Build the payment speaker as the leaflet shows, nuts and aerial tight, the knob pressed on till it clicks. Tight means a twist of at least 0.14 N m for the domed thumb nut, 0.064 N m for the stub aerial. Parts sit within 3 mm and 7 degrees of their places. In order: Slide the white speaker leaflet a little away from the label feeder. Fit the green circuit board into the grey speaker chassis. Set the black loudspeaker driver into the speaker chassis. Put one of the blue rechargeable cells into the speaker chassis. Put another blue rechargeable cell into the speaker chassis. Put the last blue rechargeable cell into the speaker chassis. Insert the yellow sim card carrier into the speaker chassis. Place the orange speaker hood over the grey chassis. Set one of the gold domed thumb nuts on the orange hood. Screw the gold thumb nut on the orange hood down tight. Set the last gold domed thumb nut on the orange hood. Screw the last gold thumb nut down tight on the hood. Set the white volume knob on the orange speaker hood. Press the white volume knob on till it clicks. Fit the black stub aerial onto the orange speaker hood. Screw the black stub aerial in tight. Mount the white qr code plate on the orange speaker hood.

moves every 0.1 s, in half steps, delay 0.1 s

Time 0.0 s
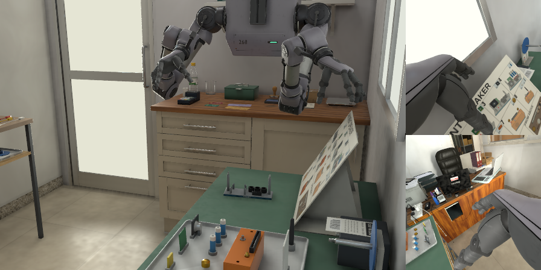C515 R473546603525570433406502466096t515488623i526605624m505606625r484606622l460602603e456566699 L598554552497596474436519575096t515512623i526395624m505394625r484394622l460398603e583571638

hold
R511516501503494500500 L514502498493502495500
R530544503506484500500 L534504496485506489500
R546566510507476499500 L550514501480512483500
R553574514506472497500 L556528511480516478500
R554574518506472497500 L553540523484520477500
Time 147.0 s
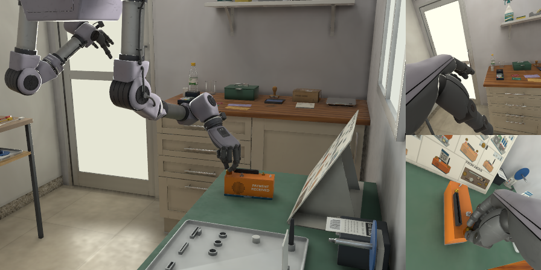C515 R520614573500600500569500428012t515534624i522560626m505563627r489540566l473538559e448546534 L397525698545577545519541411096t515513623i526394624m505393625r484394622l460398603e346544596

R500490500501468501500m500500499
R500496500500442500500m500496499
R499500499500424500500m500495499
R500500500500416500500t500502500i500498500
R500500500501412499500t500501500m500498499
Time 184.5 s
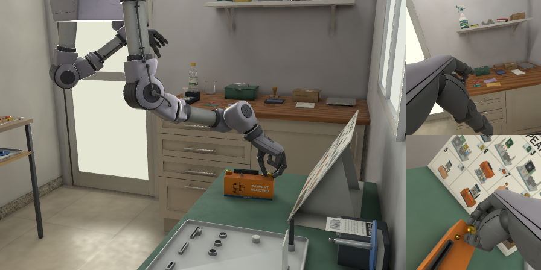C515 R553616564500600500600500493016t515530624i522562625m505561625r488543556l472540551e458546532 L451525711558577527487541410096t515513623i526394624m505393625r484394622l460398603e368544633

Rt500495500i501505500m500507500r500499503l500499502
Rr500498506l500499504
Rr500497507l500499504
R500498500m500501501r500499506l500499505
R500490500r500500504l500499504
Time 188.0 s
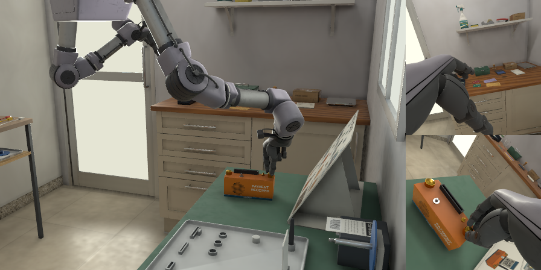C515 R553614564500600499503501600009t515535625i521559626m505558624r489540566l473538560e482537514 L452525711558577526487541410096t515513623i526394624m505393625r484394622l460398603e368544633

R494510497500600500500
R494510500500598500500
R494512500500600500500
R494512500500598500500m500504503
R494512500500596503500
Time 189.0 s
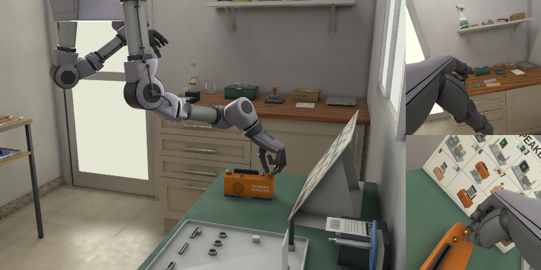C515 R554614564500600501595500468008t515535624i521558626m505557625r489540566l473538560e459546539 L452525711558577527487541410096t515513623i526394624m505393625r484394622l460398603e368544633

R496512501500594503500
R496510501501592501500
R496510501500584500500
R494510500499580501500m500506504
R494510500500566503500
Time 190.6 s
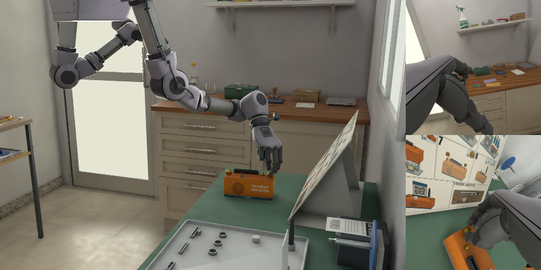C515 R553613564500600500547500412014t515533624i522560625m505563626r489540566l473538560e468544551 L451525711558577527487541410096t515513623i526394624m505393625r484394622l460398603e368544633

R500500500501412499500t500503499i500498499r500500499l500500499
R499500499501406499500t500499500i500499500m500499500
R499500499501400499500t500499500
R499500499501400499500t500506498i500497499m500497498r500500499l500500499
R499498499501396499500t501514496i499492498m500493497r500500497l500500497
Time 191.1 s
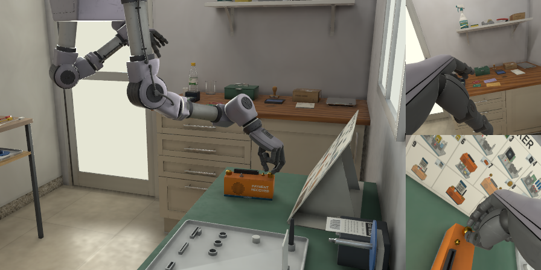C515 R553613564499600499598500480010t515534624i521559625m505560625r489540566l473538559e457546532 L451525711558577526487541410096t515513623i526394624m505393625r484394622l460398603e368544633

R499498499503396500500t502518494i499491497m500491496
R500498497503396500500t499493502i500503501m500503502r500500499l500500499
R501498499503398500500t499492503i500503501m500504502r500500503l500500503
R501500499501400501500t499492503i500504501m500505502
R503498500501400501500
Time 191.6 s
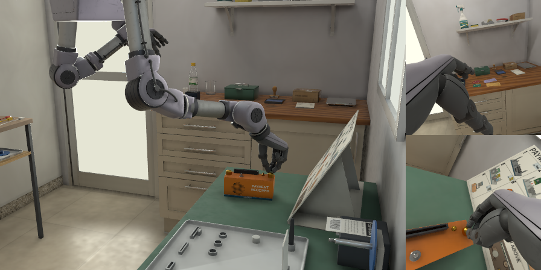C515 R553613563500600499573501568005t515537624i521557625m505557625r489540565l473538558e467541514 L451525711558577526487541410096t515513623i526394624m505393625r484394622l460398603e368544633

R503498500501396501500
R501498499503398503500
R500496500503400503500
R503496500503406503500
R501498501503410503500
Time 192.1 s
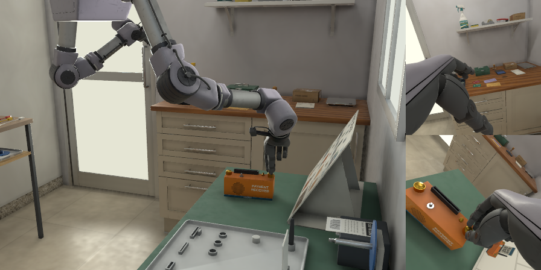C515 R553613563501600499487501599008t514535624i521559625m505558625r489540566l473538560e489535519 L451525711558577527487541410096t515513623i526394624m505393625r484394622l460398603e368544633

R501498501500414503500
R501500501499420501500
R500502503500428503500
R499508501500454503500
R496514501499486501500
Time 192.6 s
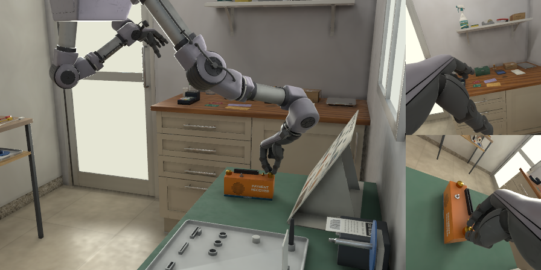C515 R553614563501600501425500566008t514535624i521559625m505558625r489540566l473538560e504529539 L452525711558577527487541410096t515513623i526394624m505393625r484394622l460398603e368544633

R494512497499524501500m500500501
R494510497499556501500
R494508497499574501500
R494508497499582501500t501501500
R494510497499592501500m500502503
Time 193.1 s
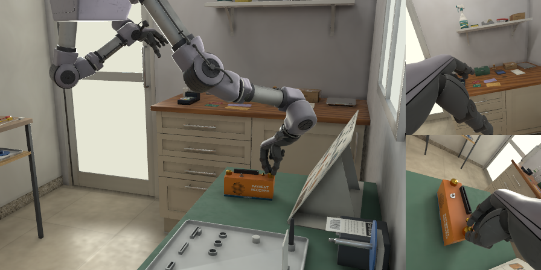C515 R553614564501600500455500589009t514535625i521559625m505557624r489540566l473538560e494534525 L452525711558577527487541410096t515513623i526394624m505393625r484394622l460398603e368544633

R494510497500594503500i500499500
R493510495500600503500m500503503
R492510497499602501500
R493510498500604500500m500504503
R492512500501602501500
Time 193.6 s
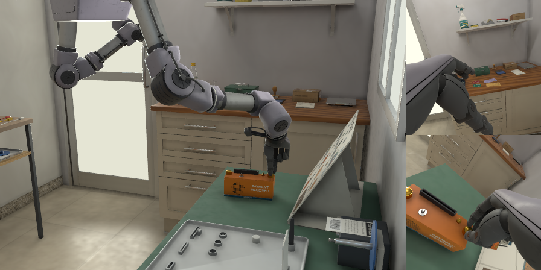C515 R553614564500600499542500591008t515535625i521559626m505557625r489540566l473538560e472539513 L452525711558577527487541410096t515513623i526394624m505393625r484394622l460398603e368544633

R493512501501600501500t500502499
R493510501500600503500m500505503
R493510501499598501500
R494512503499600501500m500505503
R496512501501604501500m500505503
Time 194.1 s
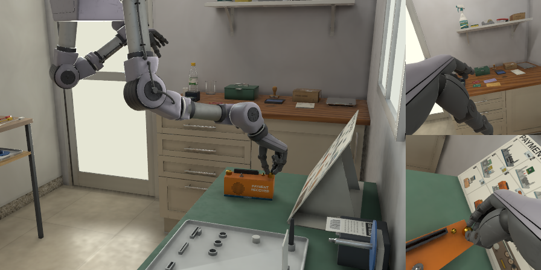C515 R553614564500600500598500521007t515536624i521558625m505557625r489540566l473538560e458545527 L452525711558577527487541410096t515513623i526394624m505393625r484394622l460398603e368544633

R496512501501604501500m500506503
R496512501500604500500
R496512501499602501500
R496510501500598503500t501501500
R496510501501592501500m500507504
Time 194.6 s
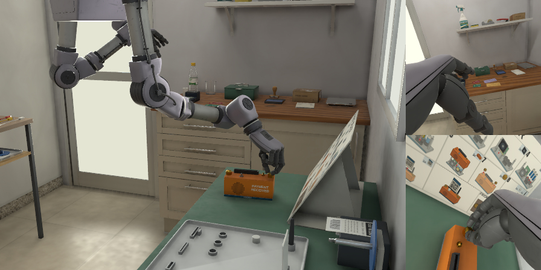C515 R554614564500600500575500433007t515536624i521558625m505557625r489540566l473538560e465545547 L452525711558577527487541410096t515513623i526394624m505393625r484394622l460398603e368544633

R496510501500586500500
R497510500499580501500
R496510501500564503500
R494510500501536501500
Rt500500501
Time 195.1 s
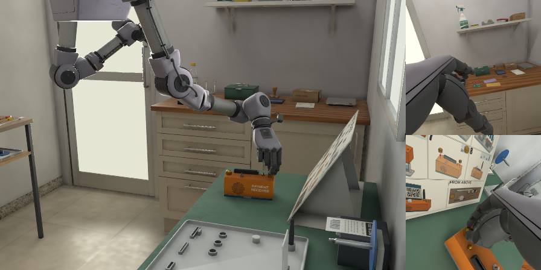C515 R554614564500600500516500401008t515536624i521558625m505559625r489540566l473538560e479541558 L452525711558577527487541410096t515513623i526394624m505393625r484394622l460398603e368544633

Rt500499500
hold
R494508500t499497500i500502500m500508503
R496498501
R496492501500492500500i500502500m500508503
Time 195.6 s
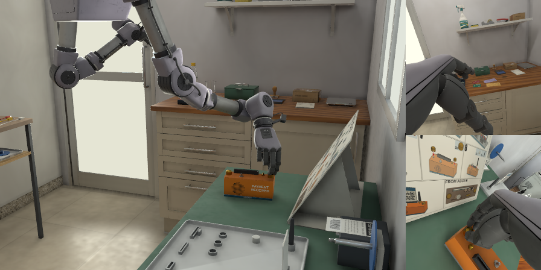C515 R554614564500600500515500401013t515534624i522559625m505563627r489540566l473538560e479541558 L452525711558577527487541410096t515513623i526394624m505393625r484394622l460398603e368544633

R500494500500464500500t500499500m500501500
R501496501500436500500m500496498
R497500500501424499500m500495497
R497502500501416499500t500501500i500499500m500495498
R499500499501410499500t501507498i500497499m500494498r500500499l500500499
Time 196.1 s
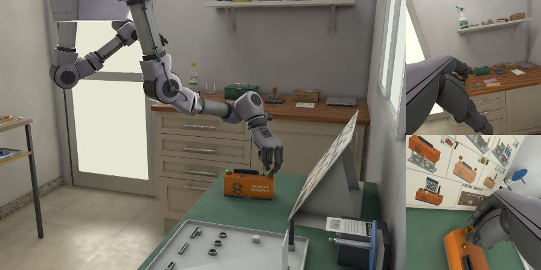C515 R553613564500600500566500424012t515533624i522560625m505561625r489540566l473538560e466545548 L451525711558577527487541410096t515513623i526394624m505393625r484394622l460398603e368544633

R499500499501404499500t500502500i500498500m500497500r500499500l500500499
R500500500501402499500t501505499i500497499m500498499r500500499
R500500500501398499500t500497501i500501500m500501500r500500501l500500501
R499498499501394499500t500498500i500501500l500500501
R500498497503396500500t499498501m500501501
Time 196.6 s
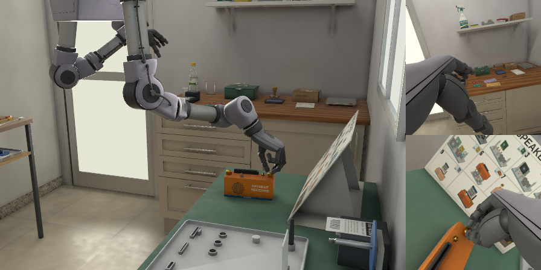C515 R553613564500600499600500508008t515536624i521558625m505558625r489540566l473538560e457545528 L451525711558577526487541410096t515513623i526394624m505393625r484394622l460398603e368544633

R501498499503396500500
R501498499503396500500
R499500499501398501500
R501498499501398501500
R503498500503396503500
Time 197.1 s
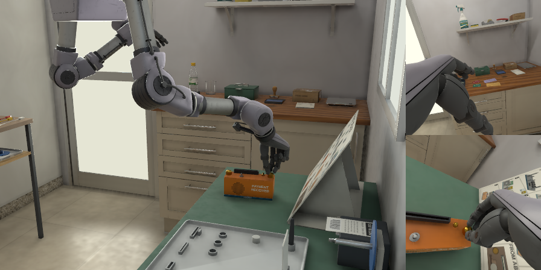C515 R553613563500600498550501586008t515535625i521559625m505559626r489540567l473538560e471539512 L451525711558577527487541410096t515513623i526394624m505393625r484394622l460398603e368544633

R501496501503396503500
R501496501503398503500
R500498500503402503500
R501498501503408503500
R501498501500414503500
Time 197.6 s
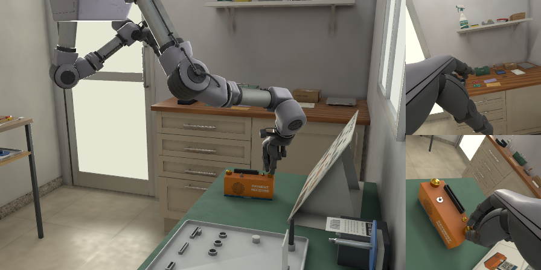C515 R553613563501600500462500593008t515536625i521559625m505558625r489540567l473538560e493534523 L451525711558577527487541410096t515513623i526394624m505393625r484394622l460398603e368544633

R501500501499418501500
R501502501500430503500
R497508500500458503500
R494514500499490501500
R493512498497528503500
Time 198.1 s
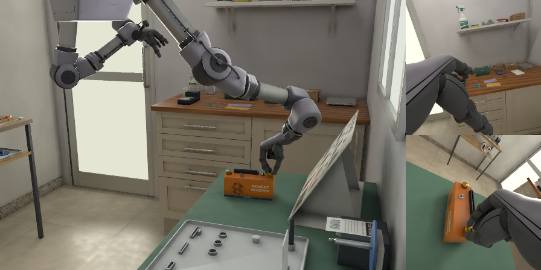C515 R553614564501600501423500564008t515535625i521559625m505558624r489540567l473538560e505529540 L452525711558577527487541410096t515513623i526394624m505393625r484394622l460398603e368544633

R494510497499558501500
R494510497499576501500
R493510495499584501500t501501500i500500501m500502502
R494510497499590501500t501501499
R493510498500596500500
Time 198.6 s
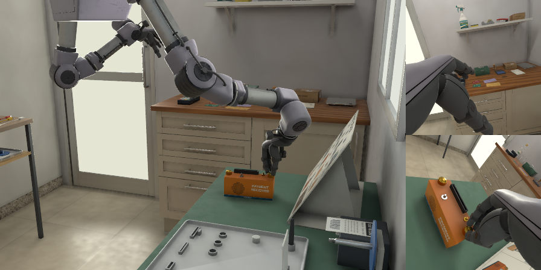C515 R553614564500600499480501598008t515535625i521559626m505557624r489540567l473538560e490535520 L452525711558577526487541410096t515513623i526394624m505393625r484394622l460398603e368544633

R493510498501600501500m500503503
R493510498501604501500
R493510498500602503500
R492510500501602501500m500504504
R493510501500600500500t501502500i500499499
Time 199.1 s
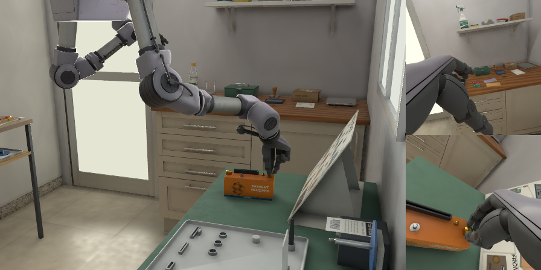C515 R553614564500600500567500574008t515534624i521559626m505556624r489540567l473538560e467541514 L452525711558577527487541410096t515513623i526394624m505393625r484394622l460398603e368544633

R493510501499598501500m500505504
R493512501500600503500m500506503
R494512503501602501500t500502500
R494512503501606501500i500501500m500507503
R494512503500606500500
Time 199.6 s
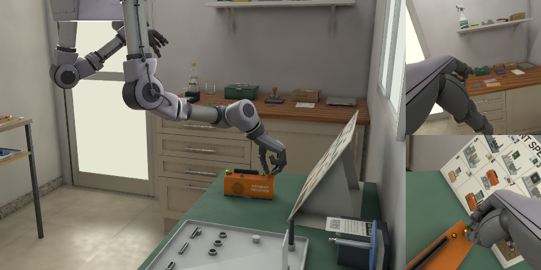C515 R553614564500600500600500491007t515535624i521558625m505557625r489540567l473538560e457546531 L452525711558577527487541410096t515513623i526394624m505393625r484394622l460398603e368544633

R497512503500604500500
R497512503501600501500m500507504
R497510503501596501500
R496510501500590500500
R497510500500586500500m500507504
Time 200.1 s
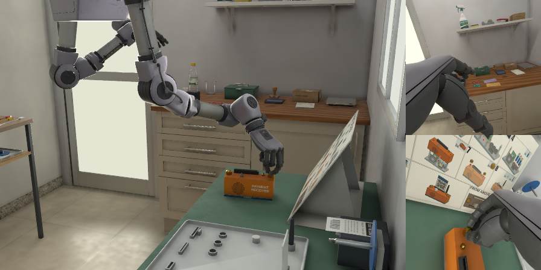C515 R554614564501600500554499416008t515535625i521559625m505558625r489540567l473538560e468544551 L452525711558577527487541410096t515513623i526394624m505393625r484394622l460398603e368544633

R497512500501580501500
R497510500501564501500
R496510501501534501500t501501499
Rm500507503
hold
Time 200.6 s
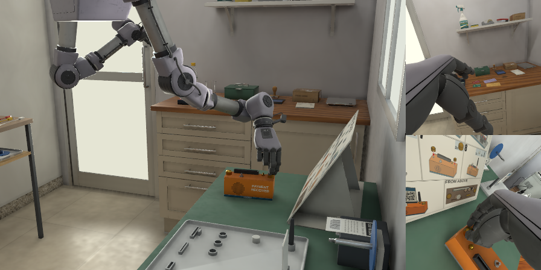C515 R554614564500600500514500401007t515537624i521559625m505559626r489540567l473538560e479540558 L452525711558577527487541410096t515513623i526394624m505393625r484394622l460398603e368544633

Rt500499500m500506503
R494506500t500497501i500502500m500508503
R494498500
R496492498500488500500
R501492499501460499500m500498499
R501498501501436499500m500495497
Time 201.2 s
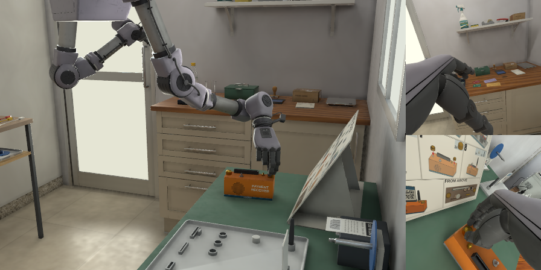C515 R554613564500600500522500403015t515534625i522560625m505567628r489540567l473538560e475542555 L451525711558577527487541410096t515513623i526394624m505393625r484394622l460398603e368544633

R499500501500424500500m500495498
R499500501500416500500t500502500i500498501m500495499
R500500500501410499500t500505499i500499500m500496499r500500499l500500499
R499500499501406499500t500501500m500498499l500500499
R499500499501402499500i500499500l500499500
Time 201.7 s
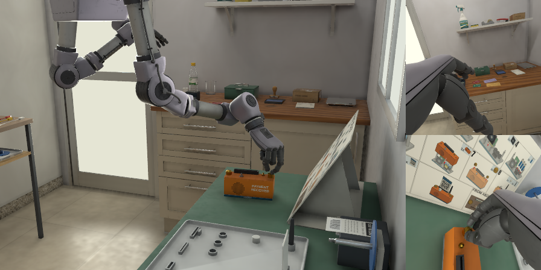C515 R553613564499600500584500445008t515537624i522559625m505559625r489540566l473538559e460546540 L451525711558577526487541410096t515513623i526394624m505393625r484394622l460398603e368544633

R499500499501398499500l500500501
R499500499503398500500
R499498499503396500500
R501498499503398500500
R501498499503400500500
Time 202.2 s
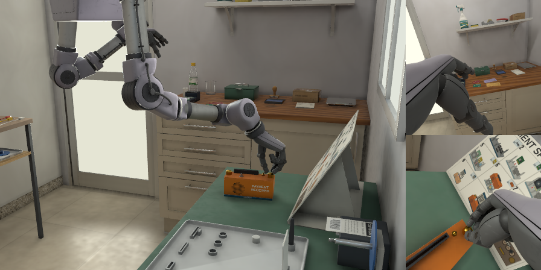C515 R553613564500600499593501537009t515535625i521559626m505559625r489540566l473538560e460543520 L451525711558577526487541410096t515513623i526394624m505393625r484394622l460398603e368544633

R501498499503398500500
R501498499504396502500
R501498501503398503500
R501496501503398503500
R501496501503402503500
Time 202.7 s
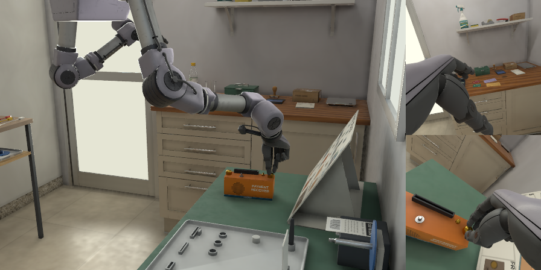C515 R553613563501600498522501597009t515535625i521559626m505558625r489540566l473538560e481537513 L451525711558577527487541410096t515513623i526394624m505393625r484394622l460398603e368544633

R503496500501406501500
R501498501501410501500
R501498501500414503500
R501500501500420503500
R500502503500430503500
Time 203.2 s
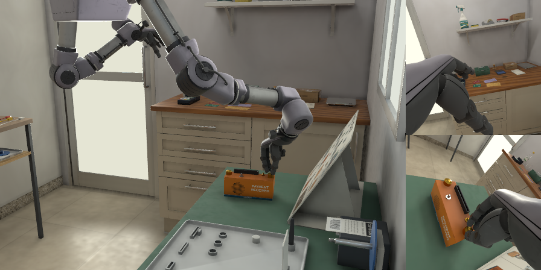C515 R553613563501600500441501581009t515535625i521559626m505559625r489540566l473538560e500532532 L451525711558577527487541410096t515513623i526394624m505393625r484394622l460398603e368544633

R499508501498456504500
R494514500497488503500
R496512498499528501500m500500501
R496510496499560501500
R496508496499576501500
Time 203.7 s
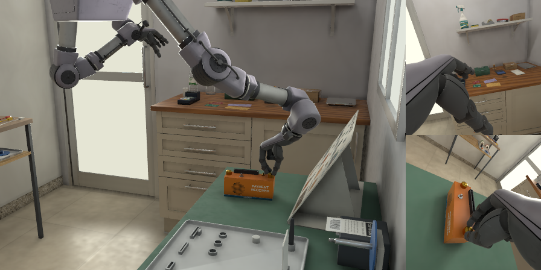C515 R553615563500600500433500574009t515534625i521559626m505558624r489540566l473538560e501531534 L452525711558577527487541410096t515513623i526394624m505393625r484394622l460398603e368544633

R494508497500584500500t499501500m500501503
R494510497500590500500
R494510497499596501500t499502499i500499499
R494510497499600501500m500502503
R494510497500606500500m500503503
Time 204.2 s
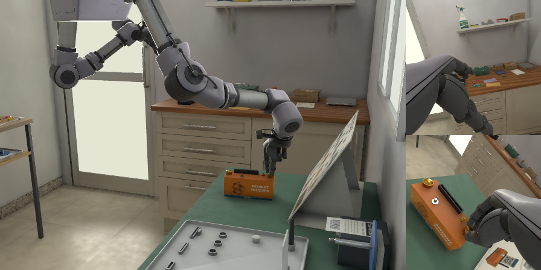C515 R553614564500600499507501600008t515534625i521558625m505557624r489540566l473538560e481537514 L452525711558577527487541410096t515513623i526394624m505393625r484394622l460398603e368544633

R493510498501604501500t500502499
R492512500501600501500m500504503
R493512501501600501500
R493510501500598503500i500500501m500505504
R493510501500600503500t501502500m500506504
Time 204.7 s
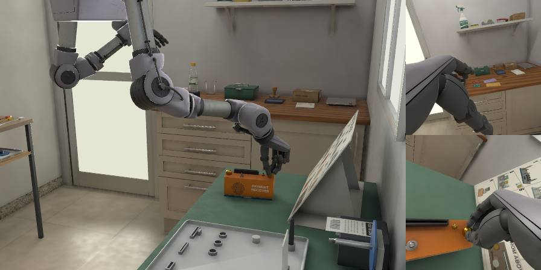C515 R553614564500600500585500553007t514535624i521558625m505556624r489540566l473538560e461543520 L452525711558577527487541410096t515513623i526394624m505393625r484394622l460398603e368544633

R493512501500604500500
R494512503500606500500m500507503
R494512503501606501500
R496512501501606501500m500507503
R496512501501602501500m500507503
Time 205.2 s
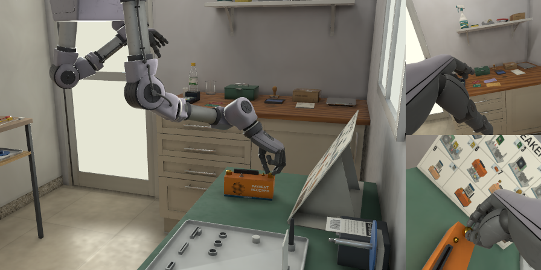C515 R553614564500600500593500463007t515536624i521558626m505557625r489540566l473538560e460546540 L452525711558577527487541410096t515513623i526394624m505393625r484394622l460398603e368544633

R497512503501596501500
R497510503500592500500m500507504
R496510501500588500500t501500501
R497510500501582501500m500507504
R497510500501562501500
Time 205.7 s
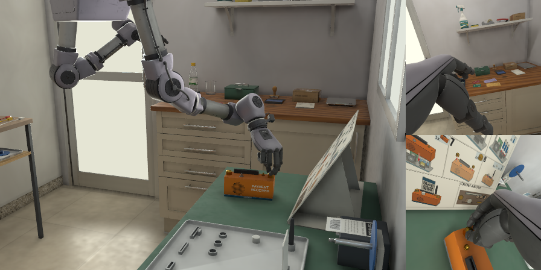C515 R554614564501600500534499406008t515536625i521558626m505558625r489540566l473538560e475542556 L452525711558577527487541410096t515513623i526394624m505393625r484394622l460398603e368544633

R494510500501534501500
hold
hold
Rt500500499
R494508500t500499499i500502500m500507503
R496498498t500498499m500508503
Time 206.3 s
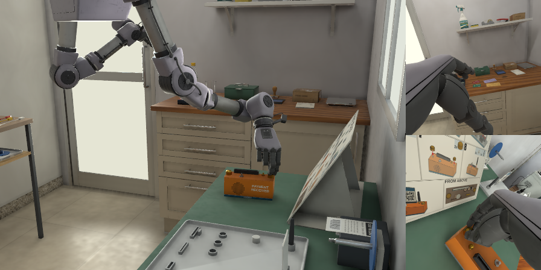C515 R554614564500600500514500401008t515536625i521558626m505559625r489540566l473538560e479540558 L452525711558577527487541410096t515513623i526394624m505393625r484394622l460398603e368544633

R497492500500488500500
R499494499501460499500m500501500
R500498500501434499500m500495498
R497500500500422500500m500495497
R499500501500416500500t500501501i500498500m500494498
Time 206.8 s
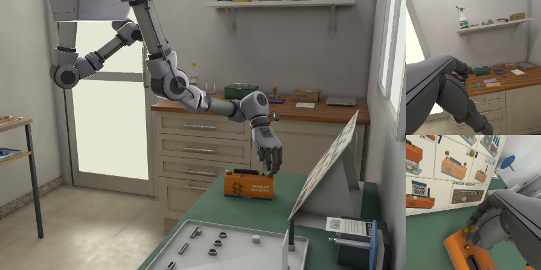C515 R553613564499600500547500412013t515534624i522560626m505563627r489540566l473538560e469544551 L451525711558577527487541410096t515513623i526394624m505393625r484394622l460398603e368544633

R500500500501410499500t500503499i500496499m500495498l500500499
R499500499501404499500t500499501i500499500m500499500
R499500499501402499500t500501500m500499500
R500500500503400500500i500501500
R499500499503396500500t500501500
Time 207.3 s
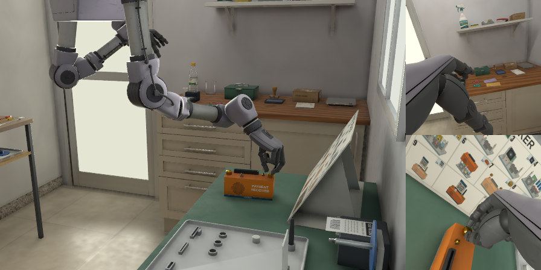C515 R553613564499600499598501480009t515535624i521558626m505558625r489540566l473538559e458546532 L451525711558577526487541410096t515513623i526394624m505393625r484394622l460398603e368544633

R499498499504398499500
R501498499504398499500m500501500
R501498499503400500500
R501498499503398500500
R500498500501396501500
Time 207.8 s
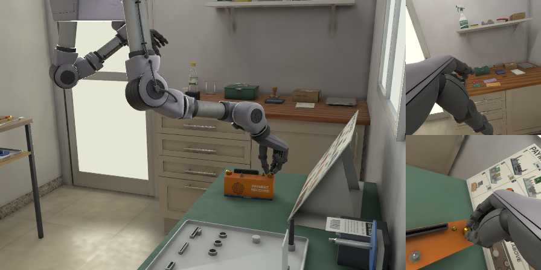C515 R553614563500600499573501568008t515535624i521558625m505559625r489540566l473538559e467541514 L451525711558577526487541410096t515513623i526394624m505393625r484394622l460398603e368544633

R503496500503396503500
R501496501503396503500
R500496500503402503500
R500498500503404503500
R501496501503408503500
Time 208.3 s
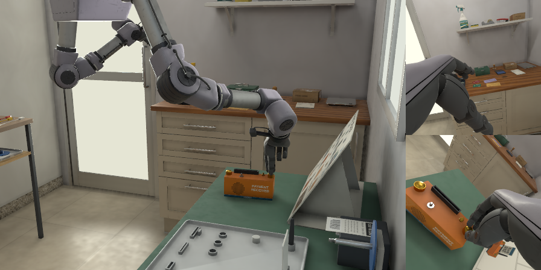C515 R553613563501600499487501599009t515535624i521558625m505559625r489540566l473538559e489535519 L451525711558577527487541410096t515513623i526394624m505393625r484394622l460398603e368544633

R503498503500414503500
R501500501499420501500
R500502503500430503500
R497508503500458503500
R494514500497488503500m500500501
